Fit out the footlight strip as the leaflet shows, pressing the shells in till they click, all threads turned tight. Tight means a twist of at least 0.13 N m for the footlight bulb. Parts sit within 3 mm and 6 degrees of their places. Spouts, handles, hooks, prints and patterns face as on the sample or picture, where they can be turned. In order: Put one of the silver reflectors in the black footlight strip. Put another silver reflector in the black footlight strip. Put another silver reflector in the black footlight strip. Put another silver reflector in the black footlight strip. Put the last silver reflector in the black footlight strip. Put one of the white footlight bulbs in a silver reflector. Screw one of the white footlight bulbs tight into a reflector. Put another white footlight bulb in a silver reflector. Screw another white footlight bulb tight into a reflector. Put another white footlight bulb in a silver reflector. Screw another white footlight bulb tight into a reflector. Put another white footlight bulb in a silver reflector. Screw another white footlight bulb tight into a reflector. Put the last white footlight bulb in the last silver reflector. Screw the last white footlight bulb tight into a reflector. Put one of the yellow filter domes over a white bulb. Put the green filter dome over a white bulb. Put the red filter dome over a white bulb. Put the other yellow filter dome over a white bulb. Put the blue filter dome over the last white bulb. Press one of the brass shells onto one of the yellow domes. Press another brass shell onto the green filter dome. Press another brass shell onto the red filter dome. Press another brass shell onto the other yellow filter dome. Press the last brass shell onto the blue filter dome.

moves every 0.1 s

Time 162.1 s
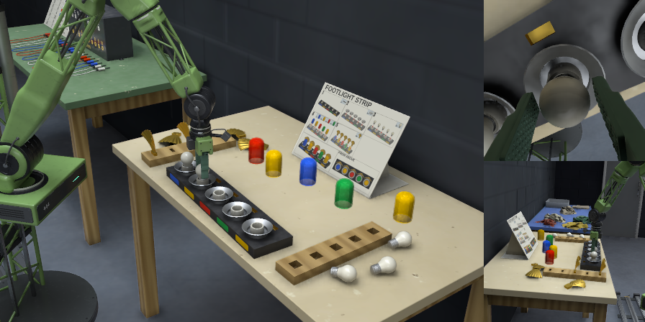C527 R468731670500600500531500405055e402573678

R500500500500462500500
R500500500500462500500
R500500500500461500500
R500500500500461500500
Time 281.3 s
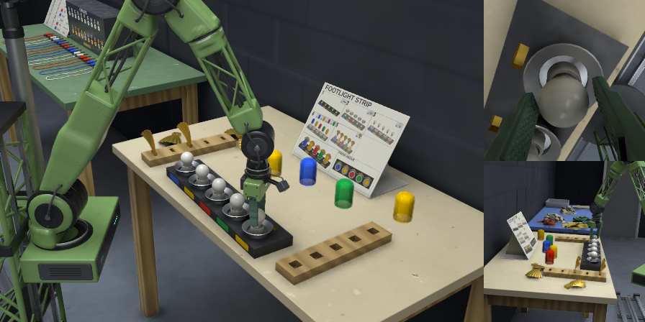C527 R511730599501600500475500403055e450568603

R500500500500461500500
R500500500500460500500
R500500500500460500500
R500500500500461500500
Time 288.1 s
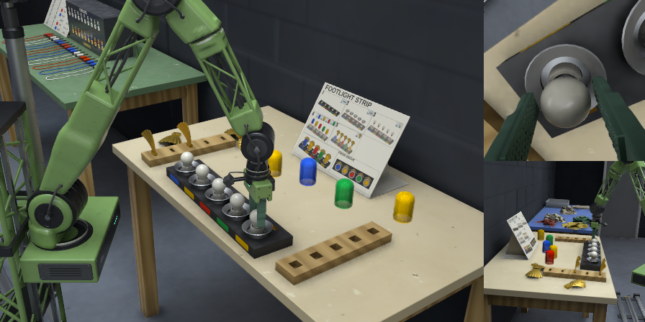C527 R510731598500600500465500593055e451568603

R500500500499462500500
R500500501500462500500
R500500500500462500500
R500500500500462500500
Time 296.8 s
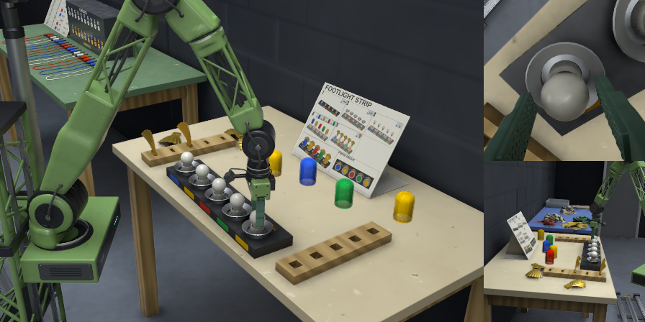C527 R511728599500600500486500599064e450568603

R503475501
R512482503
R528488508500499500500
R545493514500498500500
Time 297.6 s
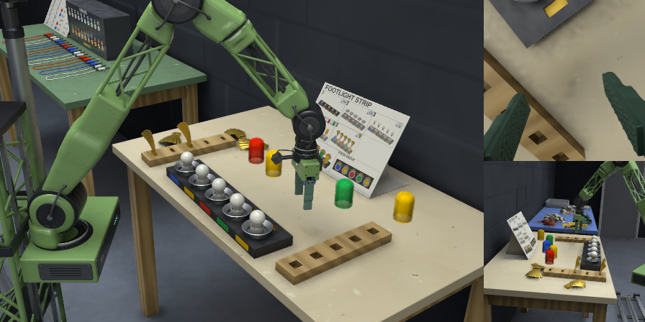C527 R546720609499600500480500598075e462574608

R563501518501497499500
R563501519501497499500
R563501519500497499500
R564502519500497499500
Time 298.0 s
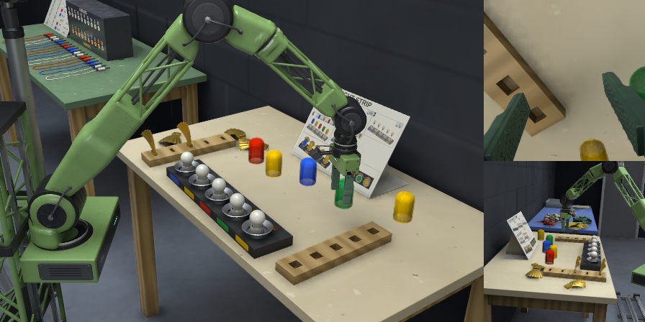C527 R574720617500600500476500597075e479587613

R564502519500497499500
R564502518500497500500
R563501518500497500500
R563502518500497499500
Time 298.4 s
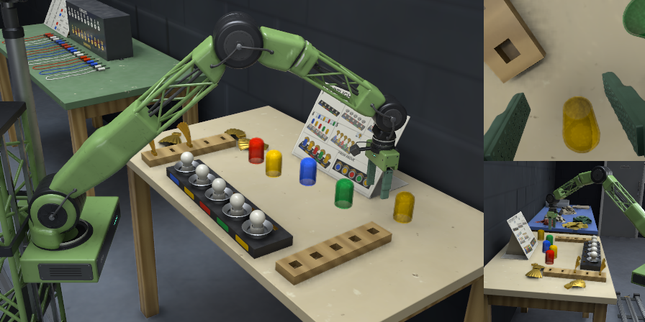C527 R599720623499600500472500596075e497604617

R560503518
R554506515500498499500
R537507510
R520507505501499499500
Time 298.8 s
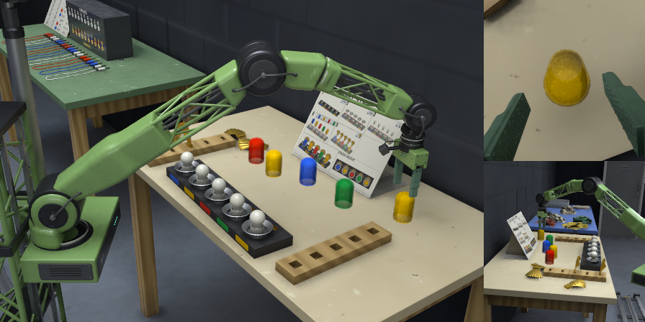C527 R621722630499600500469500595075e512624621

R507504502
hold
hold
hold
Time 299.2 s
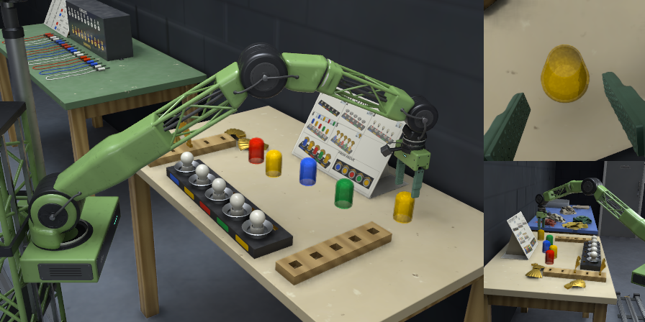C527 R623723630500600500469499595075e513626621

R500513500
R500525501499499499500
R500530501
R500526500
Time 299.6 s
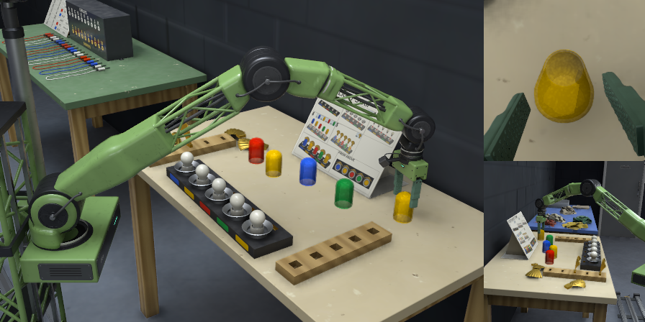C527 R623733631501600500468501595075e514628622

R500520499
R500514500
R500506501
hold
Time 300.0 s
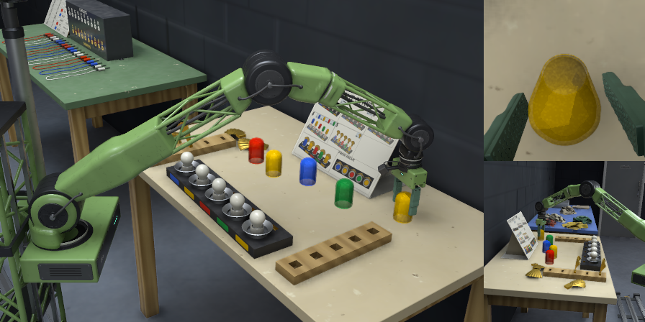C527 R623738631501600500468501595075e516631622

hold
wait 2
R500500500500500500478
hold
hold
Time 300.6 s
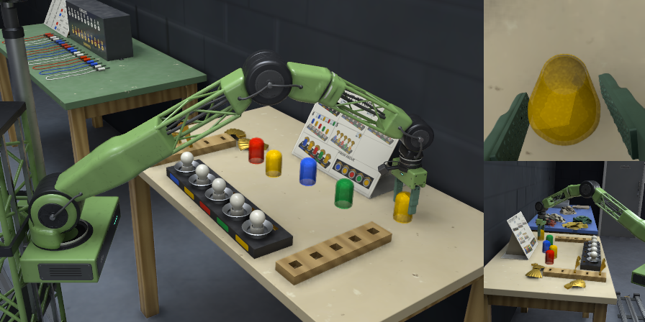C527 R623738631501600500468501595062e516631622

hold
hold
hold
R498492499500500500496
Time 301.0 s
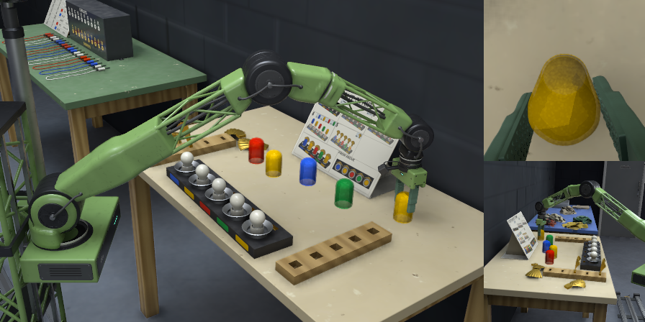C527 R623738631501600500468501595056e516631622

R495485498
R481481494
R466482490
R453479486500501500500
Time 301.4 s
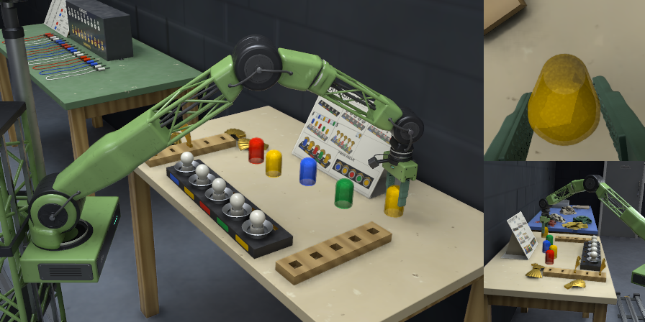C527 R612730627501600500468501595056e509620620

R446481484
R442482483500501501500
R441482482
R441483482500501501500
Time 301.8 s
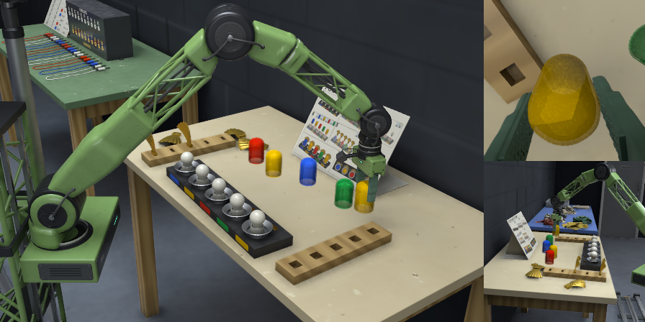C527 R590724621501600500469501595056e491599616

R441484483
R441484483500501501500
R441484482
R442483482500501501500
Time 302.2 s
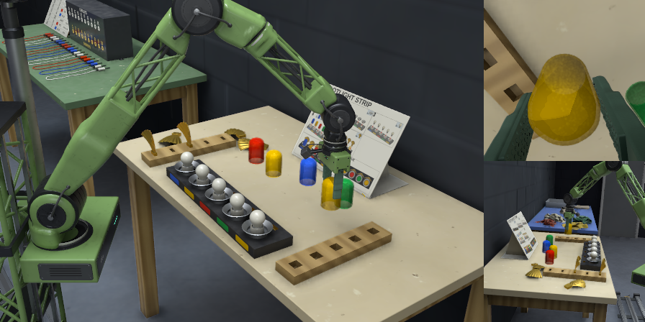C527 R561716613501600500470501596056e472582612

R442483483
R441484483
R441484482500501501500
R442484483
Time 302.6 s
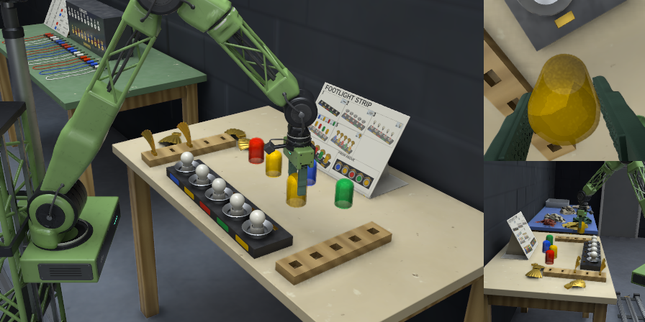C527 R535709606501600500472500596056e452569608

R443485483500501501500
R446487484
R453490486
R469496491
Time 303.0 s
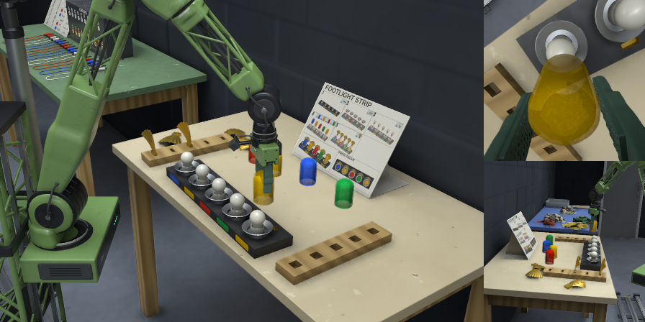C527 R513704600501600500472500596056e432560605

R485502495
R496503498
hold
hold
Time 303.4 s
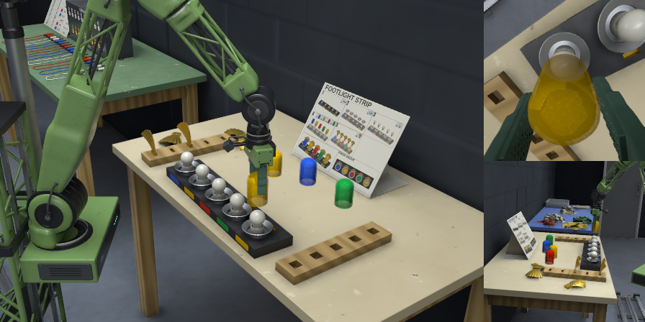C527 R510705599500600500472500596056e430559605

hold
R500512500
R500525500
R501532500
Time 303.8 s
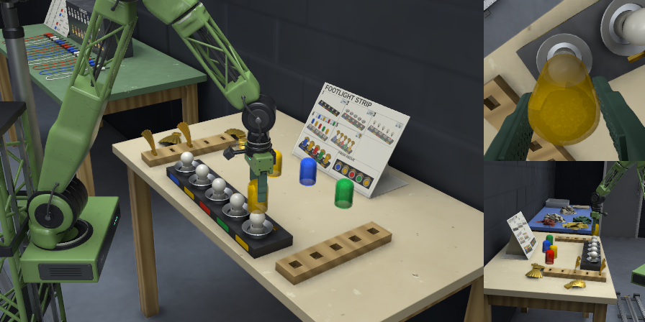C527 R511711599500600500472500596056e434560604

R500532500
R500532500
R501528500
R500520500
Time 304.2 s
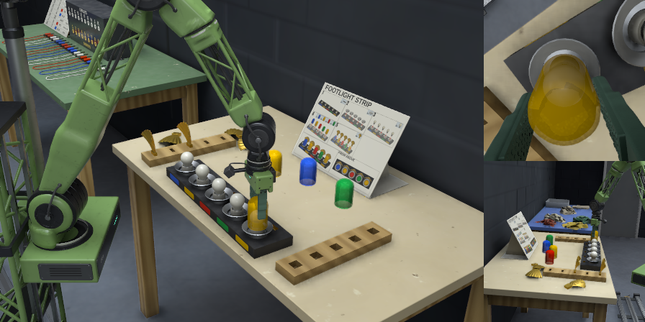C527 R511724599500600500472500596056e446566604

R500514500
R500510500
R500508500
R500505500
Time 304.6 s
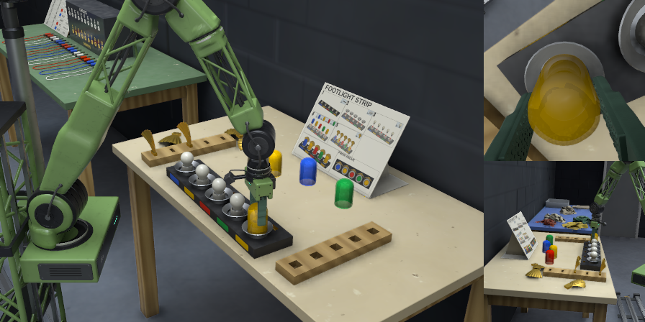C527 R511730599500600500472500596056e450568603

hold
hold
R500500500500501500519
hold
hold
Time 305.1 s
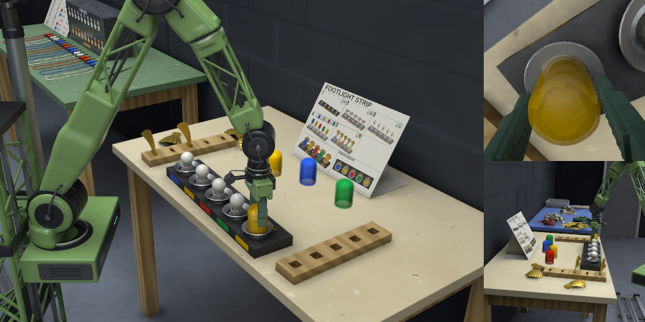C527 R511730599500600500473500596065e450568603

hold
hold
hold
R499489500
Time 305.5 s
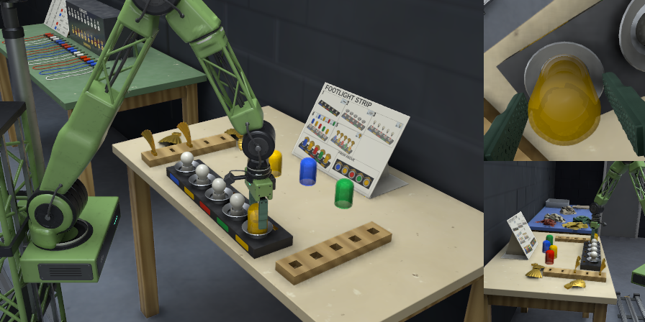C527 R511730599500600500473500596075e450568603

R499477500
R499469500
R502469501
R508477506500499500500
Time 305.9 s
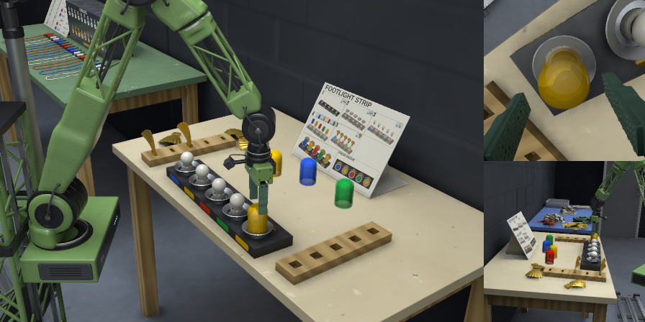C527 R511718599500600500473500596075e440563604

R517487513500497500500
R531496523500496500500
R541499532500495500500
R548503538500494500500
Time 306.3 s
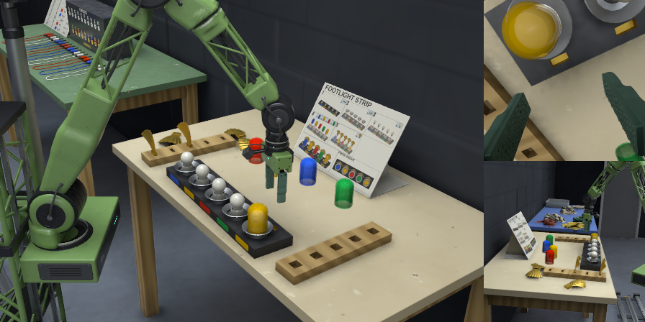C527 R523714608500600500467500595075e446565609

R549505538500493500500
R549506538500493500500
R550506539500494500500
R550506539500494499500
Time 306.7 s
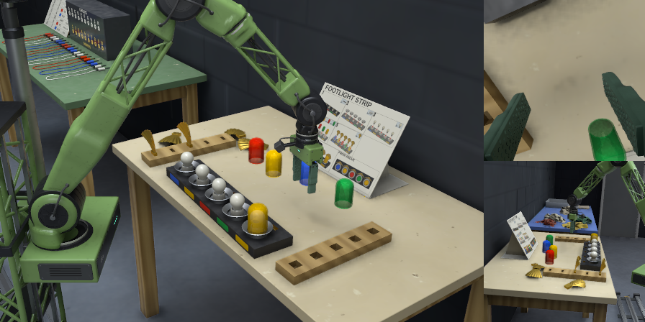C527 R545717625499600499458500591075e461575618

R550505538501494499500
R549506538501494500500
R549507538500493500500
R546508537500494499500
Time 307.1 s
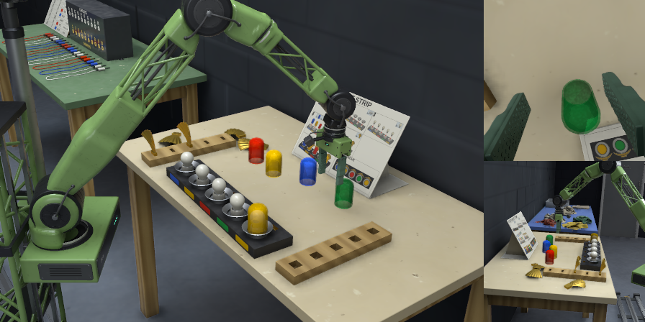C527 R570720644499600499448500586075e477586627

R541508532501495499500
R528508521501496499500
R515509511
R506505504
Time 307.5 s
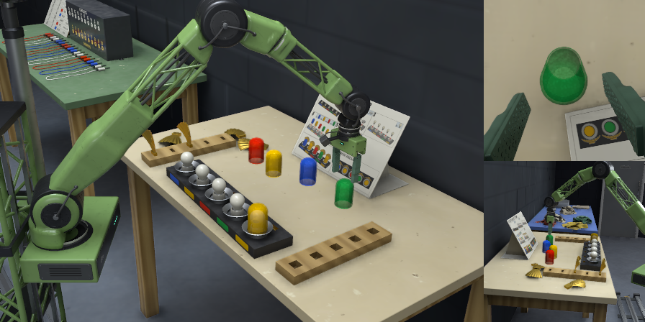C527 R580723652500600500445500583075e486595633

hold
hold
hold
R500512499
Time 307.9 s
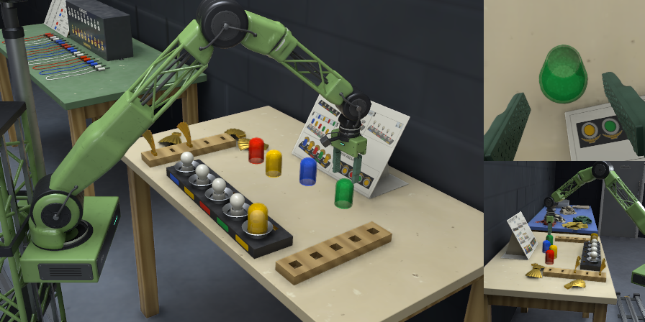C527 R581724652500600500445500583075e486596633

R500524499
R501530499
R500527499
R500520500
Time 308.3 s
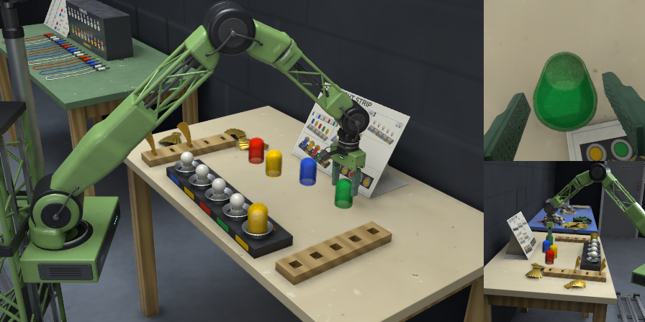C527 R581736652500600500445500583075e491601634

R500514500
R500506500
hold
R500500500
hold
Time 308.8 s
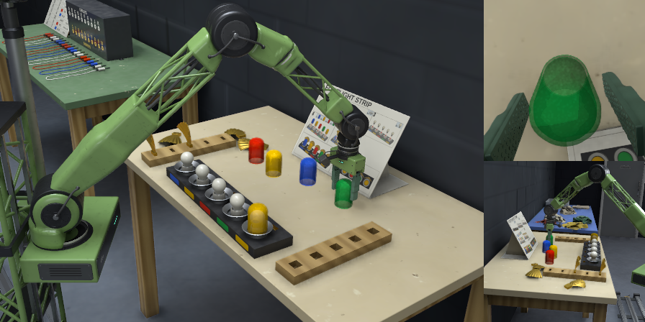C527 R581738652500600500445500583075e492602634

R500500500499500500478
hold
hold
hold
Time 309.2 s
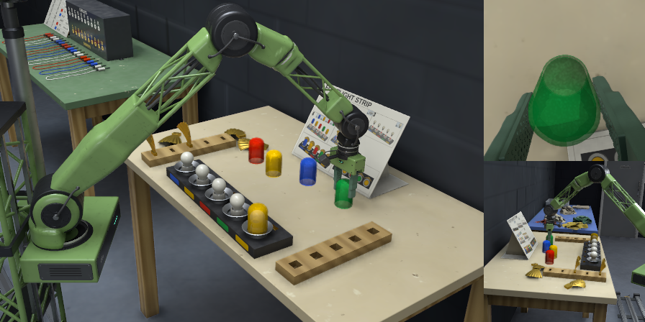C527 R581738652500600499445501583055e492602634

hold
hold
R498492499
R494483498
R481478493
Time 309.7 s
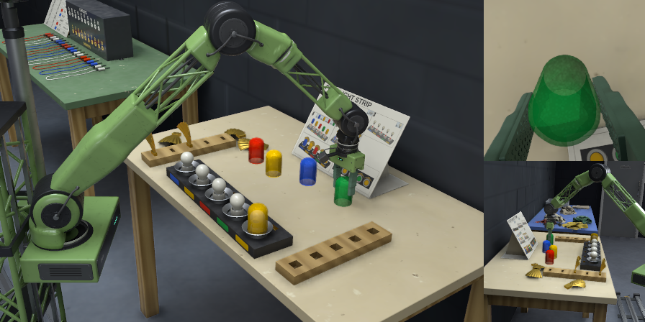C527 R580735651500600499445501583055e490600634

R466479488
R454477483
R447477481500501501500
R444479480
